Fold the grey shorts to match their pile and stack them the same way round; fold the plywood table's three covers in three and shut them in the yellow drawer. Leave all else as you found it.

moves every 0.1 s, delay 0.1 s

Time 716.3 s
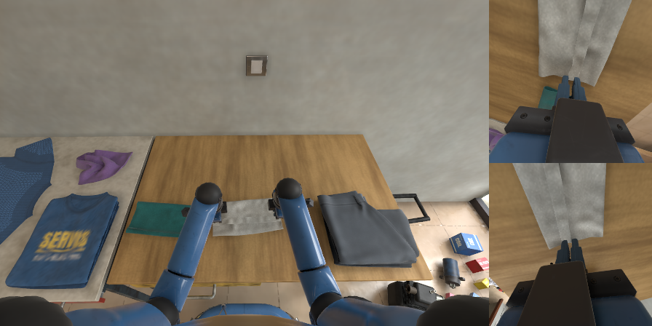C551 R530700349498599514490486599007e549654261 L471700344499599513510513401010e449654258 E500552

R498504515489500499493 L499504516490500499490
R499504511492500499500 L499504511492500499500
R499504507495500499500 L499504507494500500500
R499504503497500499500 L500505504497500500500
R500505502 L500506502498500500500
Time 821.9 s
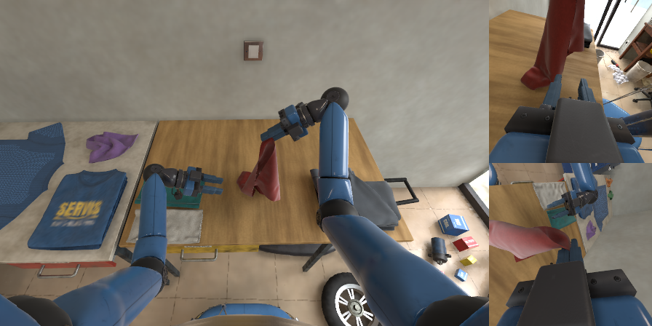C551 R513627376418556491443418511005e557629310 L478673360593538504504500400035e438648279 E500552

R500499492500502500500 L504499496500503500500
R499500488500503500500 L505499495500504500500
R499500486500504500500 L506499494500506500500
R499499485500504500500 L506499494500506500500
R499499484500504500500 L507500494500506500500
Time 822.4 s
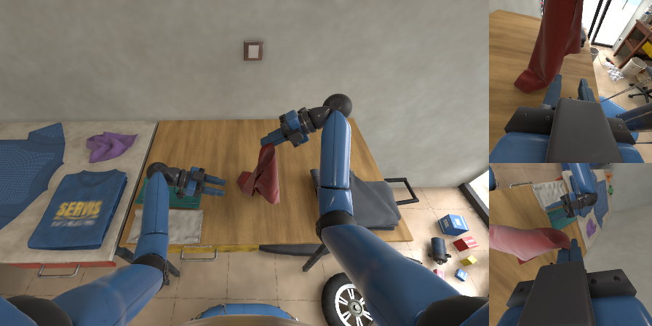C551 R512626370417556496444418514005e556634305 L480673358593538496496500400035e439648281 E500552

R499499484500504500500 L507500493500507500500
R499500486500503501500 L506500494500506500500
R499500488500502501500 L505500495500505500500
R499499491500502500500 L504500496500504500500
R500499494 L503499498
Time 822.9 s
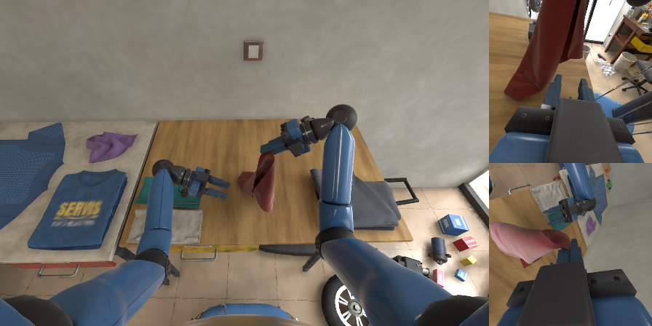C551 R512626362417556502445418518005e556640296 L484673355592538485484500401035e440647284 E500552

L501499499500501500500
R500500499499500500500
hold
hold
hold
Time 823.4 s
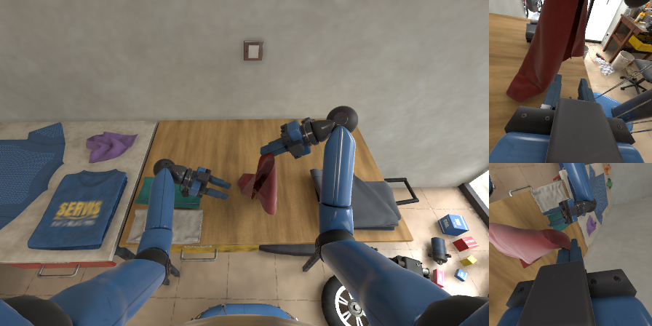C551 R512626361417556502445418519005e556640296 L484673354591538484483500401035e440647284 E500552

hold
hold
hold
hold
hold
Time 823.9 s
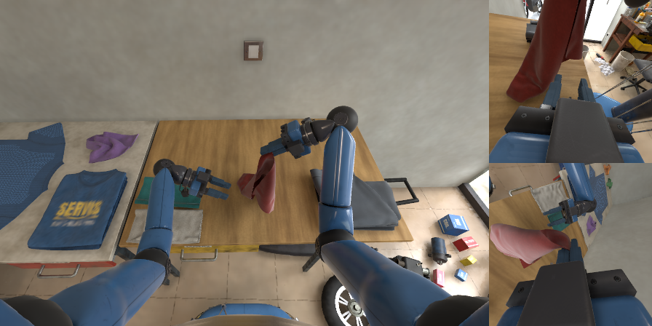C551 R512626361417556502445418519005e556640296 L484673354591538485483500401035e440647284 E500552

hold
hold
hold
hold
hold
